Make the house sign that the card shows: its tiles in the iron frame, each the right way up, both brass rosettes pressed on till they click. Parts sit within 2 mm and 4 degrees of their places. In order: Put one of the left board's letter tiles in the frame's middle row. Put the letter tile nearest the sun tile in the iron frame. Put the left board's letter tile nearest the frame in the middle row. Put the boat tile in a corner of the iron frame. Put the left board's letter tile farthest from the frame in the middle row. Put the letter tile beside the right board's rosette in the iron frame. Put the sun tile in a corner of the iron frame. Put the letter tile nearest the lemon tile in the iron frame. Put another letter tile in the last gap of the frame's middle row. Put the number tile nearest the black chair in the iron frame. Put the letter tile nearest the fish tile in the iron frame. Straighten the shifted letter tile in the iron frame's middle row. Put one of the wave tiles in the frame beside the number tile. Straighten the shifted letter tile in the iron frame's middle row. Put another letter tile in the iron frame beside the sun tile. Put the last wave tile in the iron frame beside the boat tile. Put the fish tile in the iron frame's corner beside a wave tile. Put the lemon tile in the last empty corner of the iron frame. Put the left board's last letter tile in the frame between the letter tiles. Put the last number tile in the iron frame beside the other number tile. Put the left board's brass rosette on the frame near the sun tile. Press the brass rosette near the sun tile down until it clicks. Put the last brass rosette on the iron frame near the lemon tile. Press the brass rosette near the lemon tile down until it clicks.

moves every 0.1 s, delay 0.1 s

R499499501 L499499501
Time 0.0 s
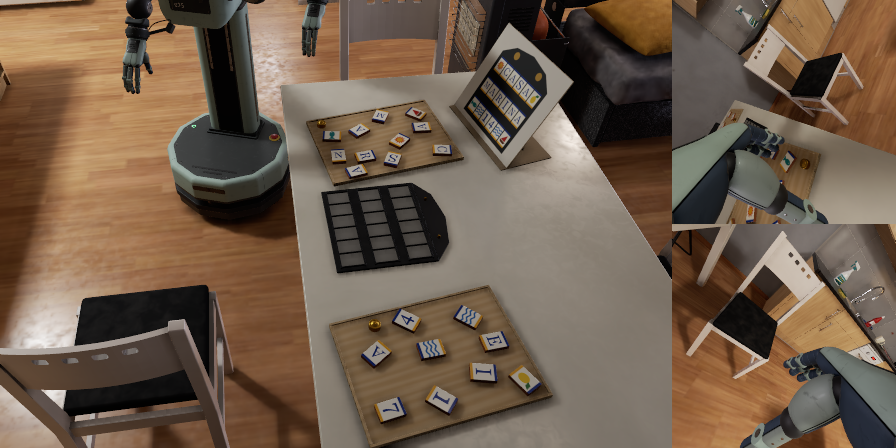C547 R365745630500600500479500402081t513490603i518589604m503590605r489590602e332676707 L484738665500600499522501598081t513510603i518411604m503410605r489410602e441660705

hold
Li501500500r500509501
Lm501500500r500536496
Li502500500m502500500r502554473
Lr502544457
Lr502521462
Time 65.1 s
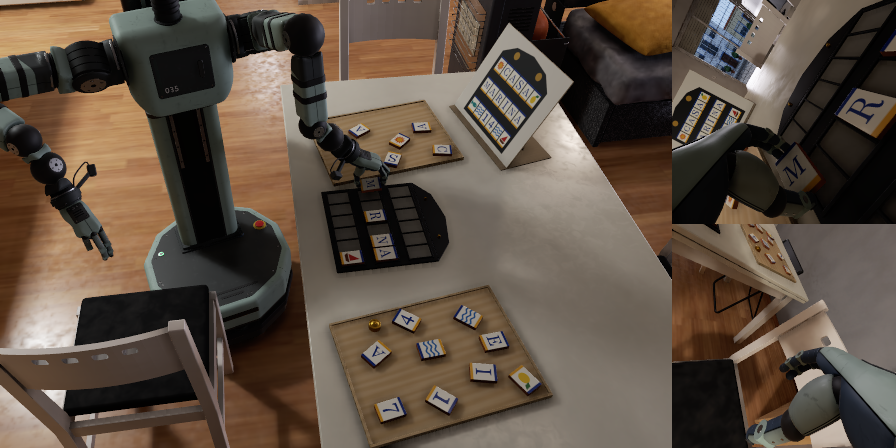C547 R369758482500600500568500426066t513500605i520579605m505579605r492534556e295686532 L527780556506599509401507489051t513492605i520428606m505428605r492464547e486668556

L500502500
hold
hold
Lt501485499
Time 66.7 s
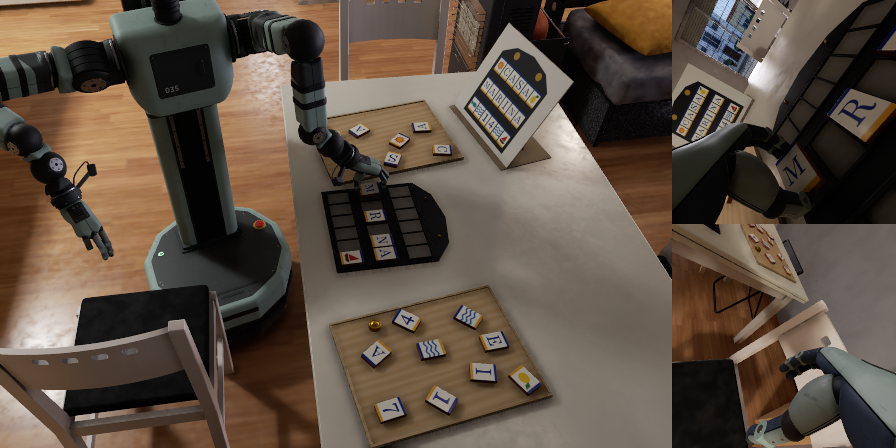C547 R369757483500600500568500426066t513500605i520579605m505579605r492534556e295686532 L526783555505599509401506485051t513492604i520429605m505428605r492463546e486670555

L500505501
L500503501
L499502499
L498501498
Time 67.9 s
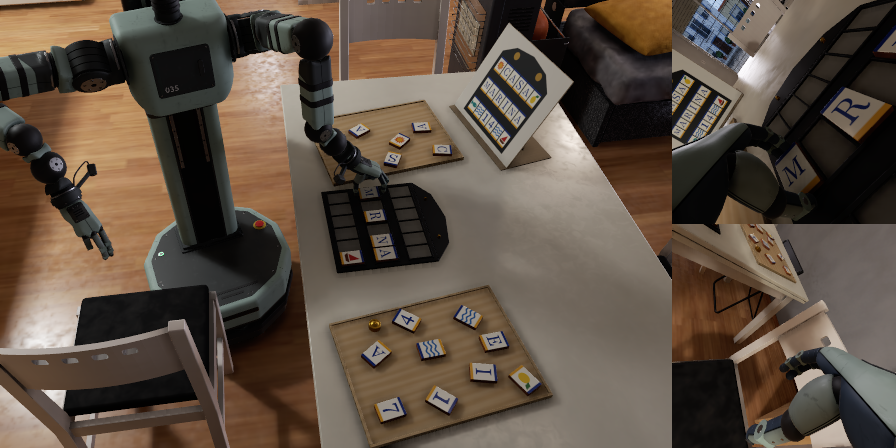C547 R369757483500600500568500426066t513500605i520579605m505579605r492534556e295686532 L526786555500600499401500485054t512494604i520427605m505427605r492463546e491671558

Li500499500m500499500
Lt500503500i500497500m500497500
Lt500504500i500495500m500495500
Li500496500
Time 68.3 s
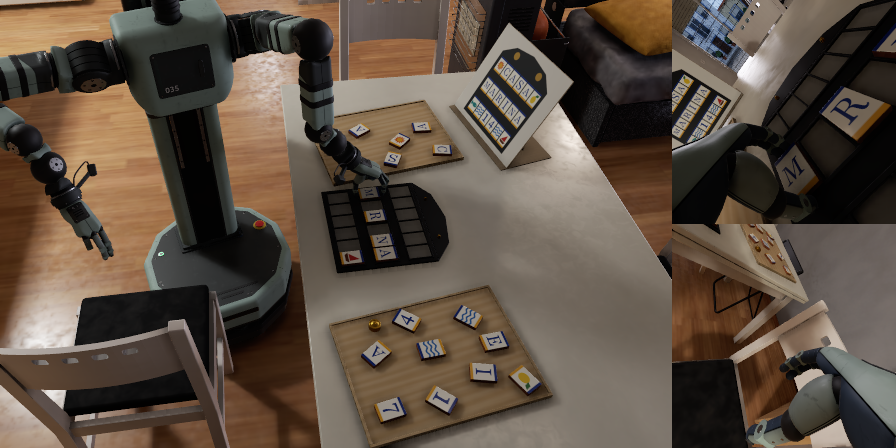C547 R369757483500600500568500426066t513500605i520579605m505579605r492534556e295686532 L526786554500600499401500485058t512495604i520425605m505425605r492463546e491671558

Li500499500m500499500r500501503
L500498501t500502500i500499500m500500501r500502505
L500493501t500503500i500499500m500499500r500502506
L500487502r500501505
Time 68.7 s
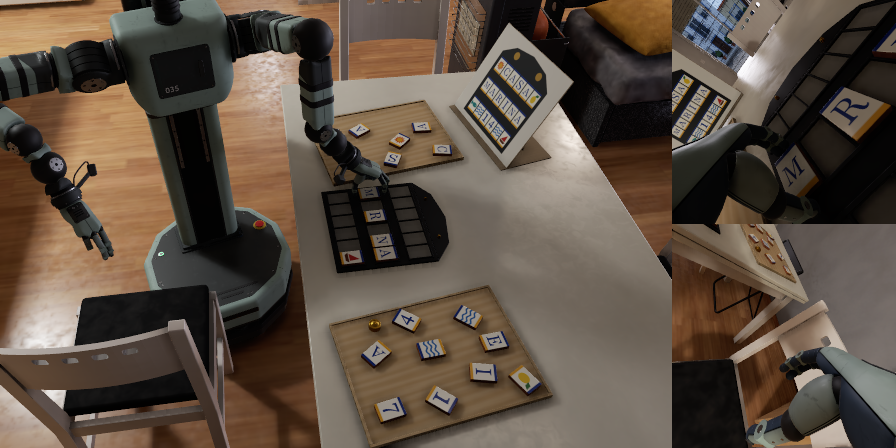C547 R369757483500600500568500426066t513500605i520579605m505579605r492534556e295686532 L526786554500600499401499485064t512499604i520422605m505422605r492465550e491671558

L500483502500503500500m500499500r500501504
L499481503500507501500
L498481503500513501500t501500500
L497482504500519500500r500500501
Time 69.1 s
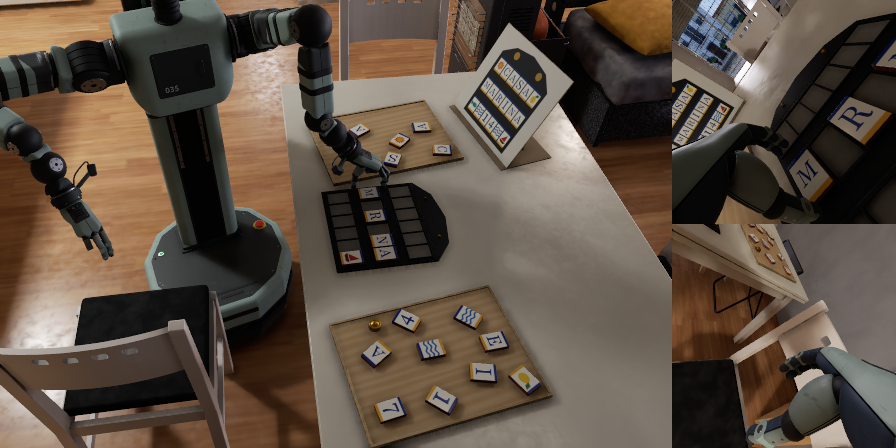C547 R369757483500600500568500426066t513500605i520579605m505579605r492534556e295686532 L526778555499600499400499492067t512501604i520421605m505421605r492466555e490664561

L495484505500527500500
L493486506500533501500
L493486507500536501500
L493487507500537501500e526482550
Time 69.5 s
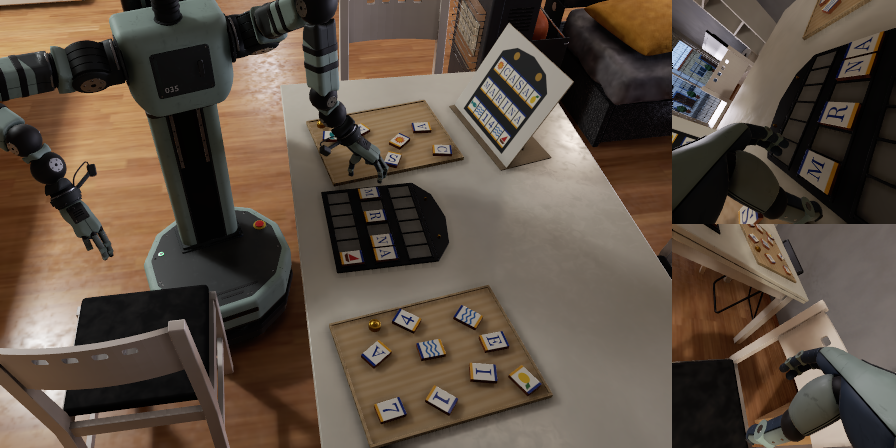C547 R369758483500600500568500426066t513500605i520579605m505579605r492534556e295686532 L523772556499600500405499533067t513501604i520421605m505421605r492466555e493656570

L492487507500537501500e520485547
L492486506500537501500e516489545
L492485505500538500500e516493549
L493486505499538500500e514496548
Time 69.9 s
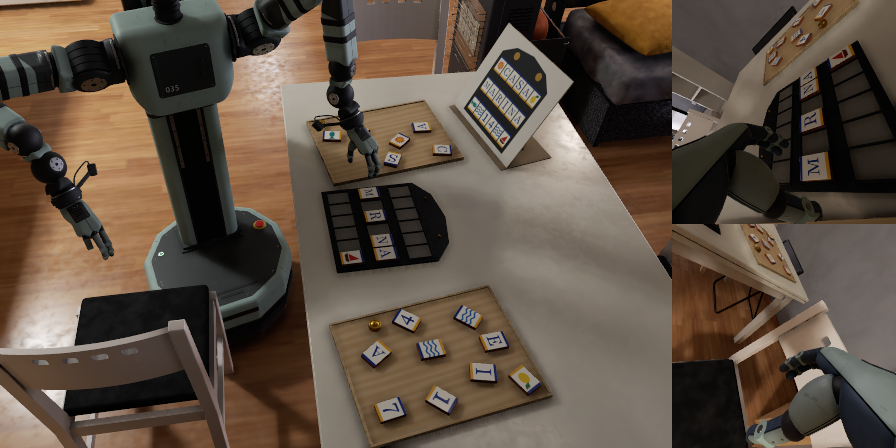C547 R369757483500600500568500426066t513500605i520579605m505579605r492534556e295686532 L521765559499600501434499575067t513501604i520421605m505421605r492466555e502649590

L494487506499534500500
L495489505499528500500e501496517
L496491504500521500500e497496500
L497494503500515500500e497497496
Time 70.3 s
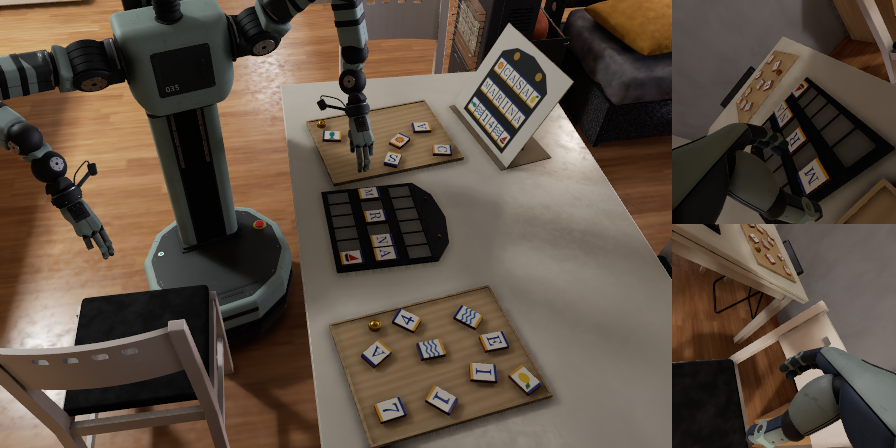C547 R369757483500600500568500426066t513500605i520579605m505579605r492534556e295686532 L519760561500600500474500596067t513501604i520421605m505421605r492466555e506647605

L498496502500510500500e498499499
L499498502500505500500
L500498502500502500500
L500499501
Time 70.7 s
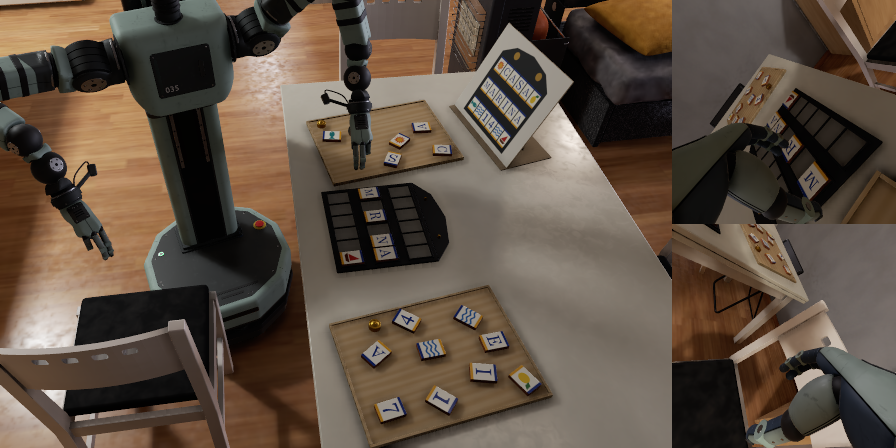C547 R369757483500600500568500426066t513500605i520579605m505579605r492534556e295686532 L518759561500600500486500599067t513501604i520421605m505421605r492466555e504646604

hold
hold
hold
hold
R500498501 L499498501
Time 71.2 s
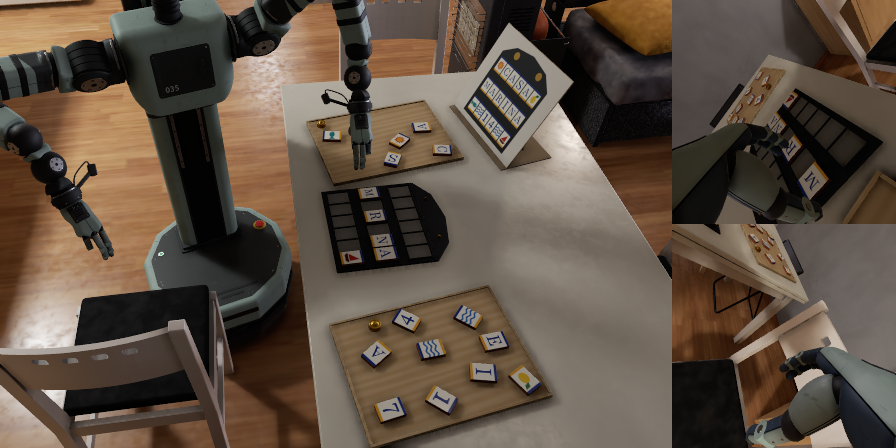C547 R369757483500600500568500426066t513500605i520579605m505579605r492534556e295686532 L518759561500600500486500599067t513501604i520421605m505421605r492466555e504646604

R500493501e501493499 L499493501e501494500
R499486501e501485499 L500486501e501487500
R499479501e500479500 L500480501e501481500
R499474501e500477500 L500475501e498477500
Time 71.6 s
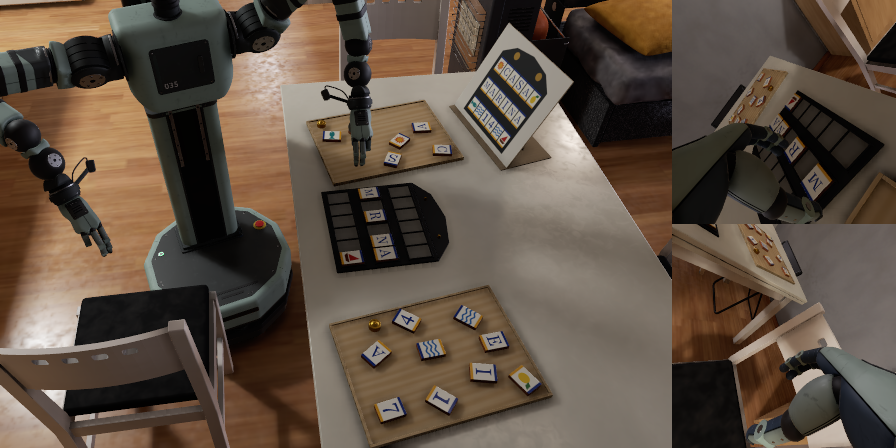C547 R369753483500600500568500426066t513500605i520579605m505579605r492534556e295683532 L518755561500600500486500599067t513501604i520421605m505421605r492466555e504643604

R500473502e500476500 L499473501e496475500
R500476501e501477500 L499475501e498477499
R499479501e501478499 L500479501e500479499
R499479501e501478499 L501480501e501480499
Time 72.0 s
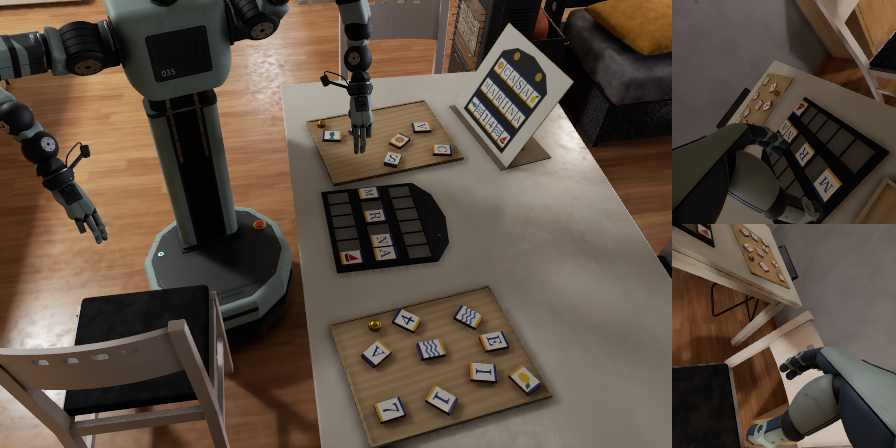C547 R369743483500600500568500426067t513500605i520579605m505579605r492534556e295674532 L518744561500600500486500599067t513501604i520421605m505421605r492466555e503633605

R500478501e501478499 L500479501e501480499
R500477501e501477499 L500477501e500478499
R499477501e501477499 L500477501e500478499
R499478501e501478499 L500478501e501480499
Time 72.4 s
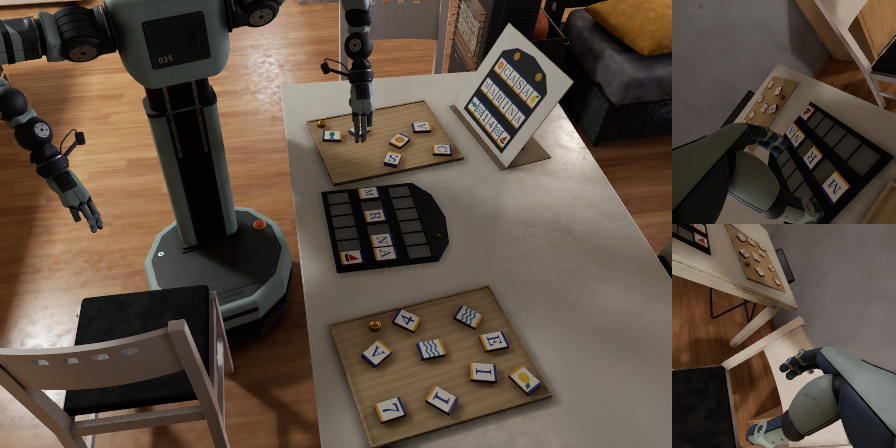C547 R369734483500600500568500426067t513500605i520579605m505579605r492534556e295664532 L518735561500600500486500599067t513501604i520421605m505421605r492466555e503624604

R500478501e501477499 L499478501e501479499
R500479501e501477499 L499479501e501480499
R500483501e501478498 L500483501e504483498
R499489501e501484498 L500489501e505489498
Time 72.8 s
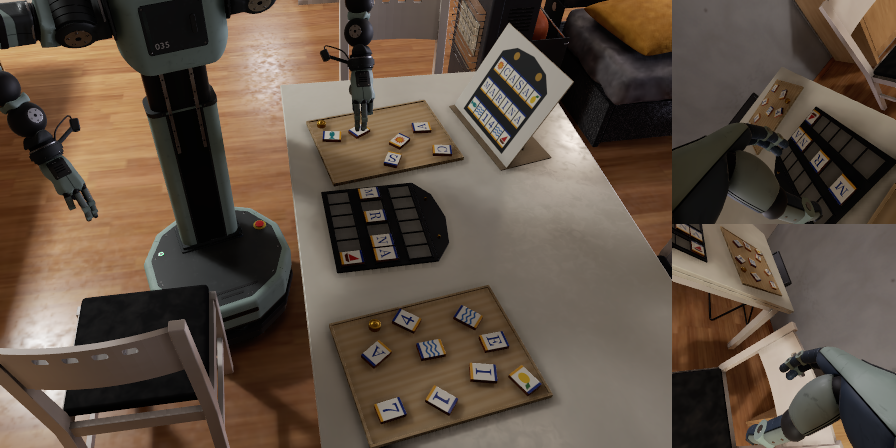C547 R369725483500600500568500426067t513500605i520579605m505579605r492534556e295655532 L518726561500600500486500599067t513501604i520421605m505421605r492466555e503615604

hold
hold
R500499501
hold
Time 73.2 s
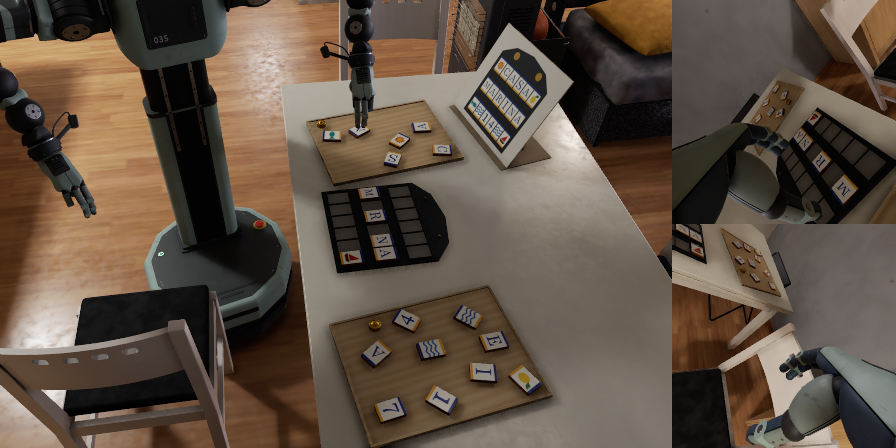C547 R369723483500600500568500426067t513500605i520579605m505579605r492534556e295652532 L518725561500600500486500599067t513501604i520421605m505421605r492466555e505612604

hold
B500500501
B500500506
B501500513
B502501522
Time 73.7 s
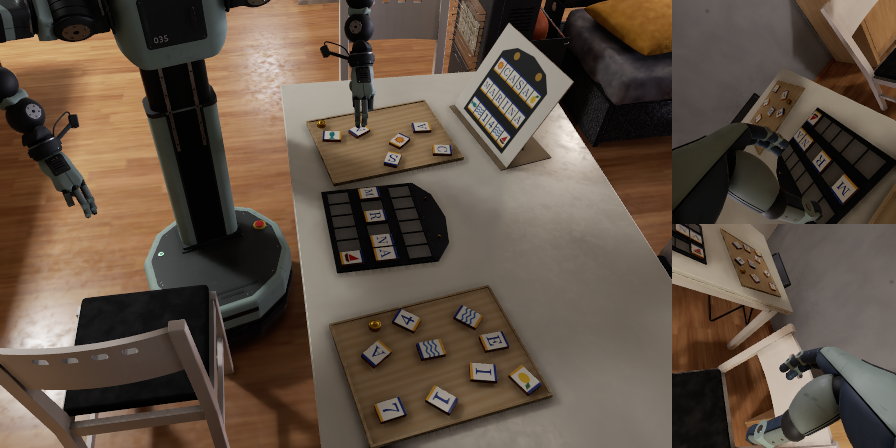C547 R370723482500600500568500427067t513500605i520579605m505579605r492534556e296651531 L518725562500600500486500599067t513501604i520421605m505421605r492466555e505612605

B502501530
B503502538
B503502545
B504502553
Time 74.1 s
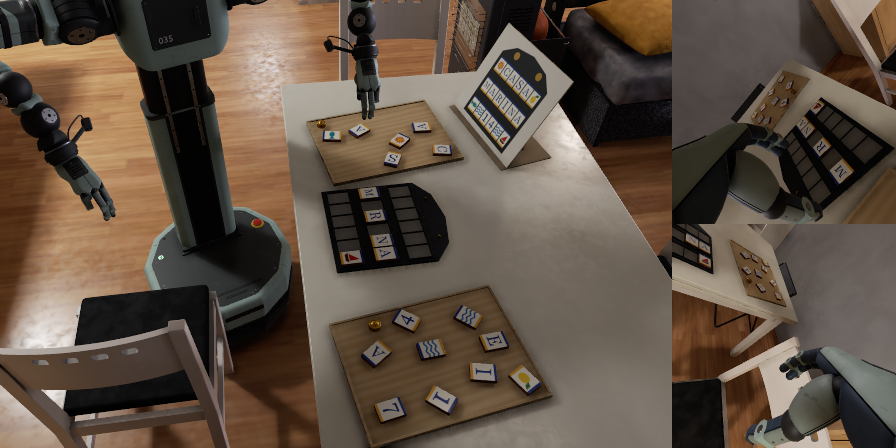C547 R381723480500600500574500433067t513500605i520579605m505579605r492534556e303651523 L522725571500600500478500597067t513501604i520421605m505421605r492466555e505612613

B504502559
B505502565
B505502570
B506503575
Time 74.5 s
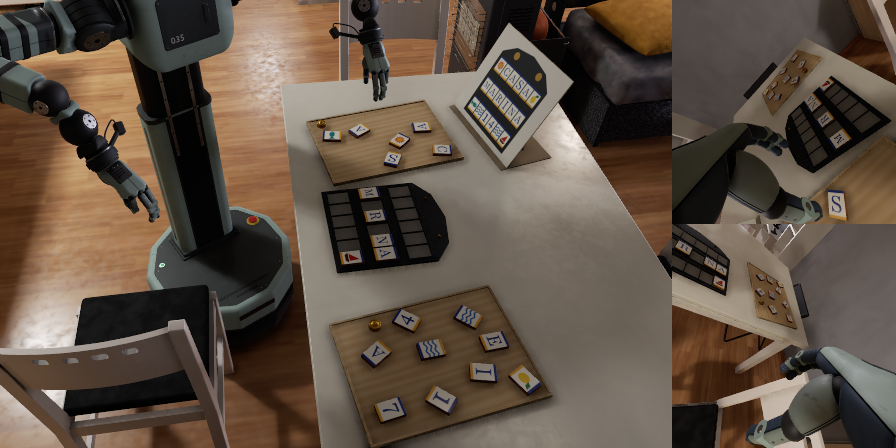C547 R405723478500600500584500446067t513500605i520579605m505579605r492534556e321651507 L529725592500600500462500592067t513501604i520421605m505421605r492466555e505612630

B506503578
B506503581
B506503583
B506504586
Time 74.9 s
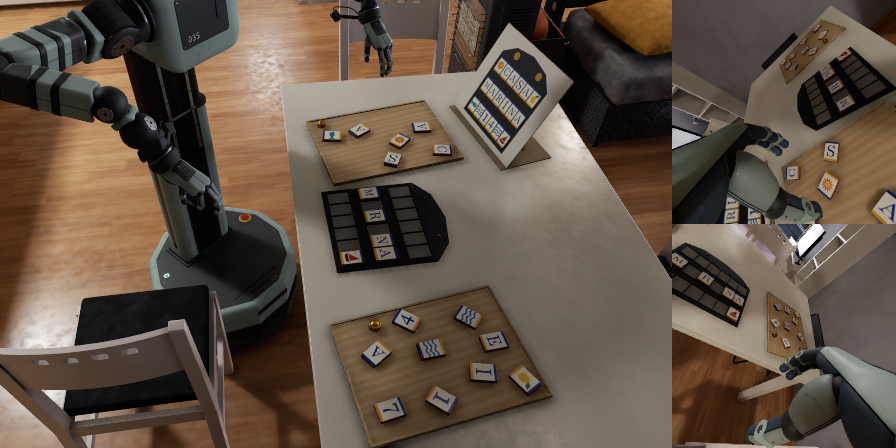C547 R437723481500600500594500466067t513500605i520579605m505579605r492534556e348651490 L532725620500600500442500581067t513501604i520421605m505421605r492466555e500612652

B506504585
B506503585
B506503586
B506503583
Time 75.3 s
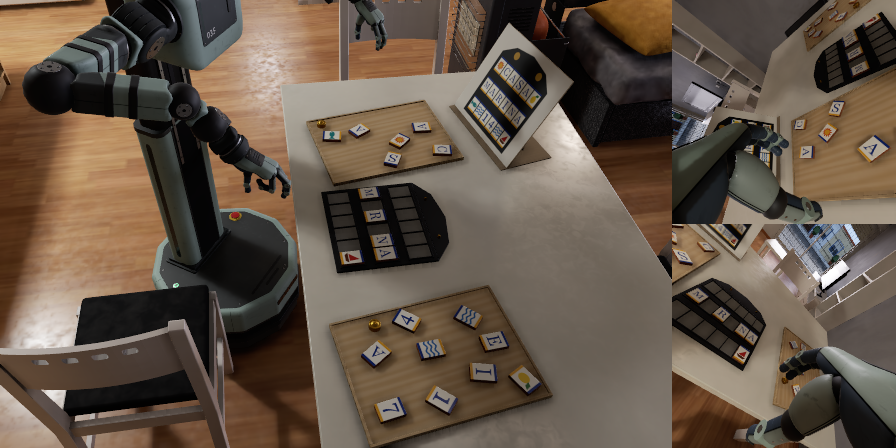C547 R470723494500600500600500491067t513500605i520579605m505579605r492534556e382651480 L527725652500600500423500564067t513501604i520421605m505421605r492466555e489612675

B506503581
B505503577
B505503573
B505503568
